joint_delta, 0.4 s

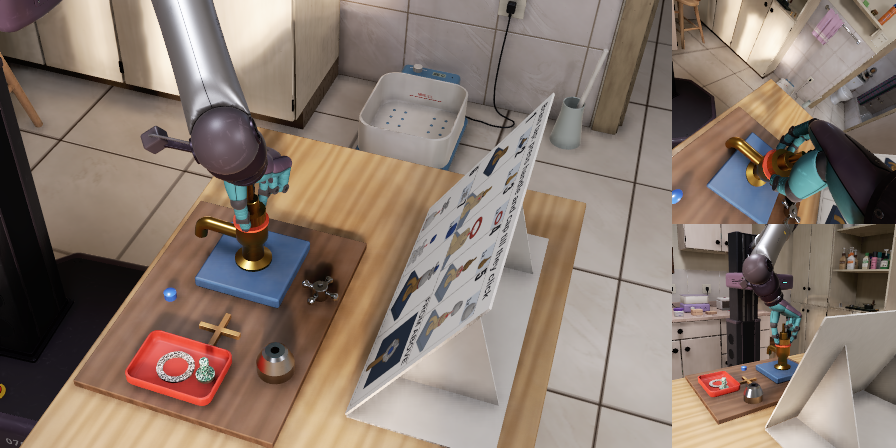R joints 20 76 -34 56 -119 -89 29, 538 -243 127, 0 0 -100, -2 100 0, 33, tips 14 22 124, 24 70 125, 6 71 125, -10 43 56, -22 42 51. Torso joints 863. Camera 860 -1102 946, -17 72 -68, 97 24 2

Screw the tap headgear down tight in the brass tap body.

R474384519789763786719485t505531490i498485496m500484494r500500500l500500500
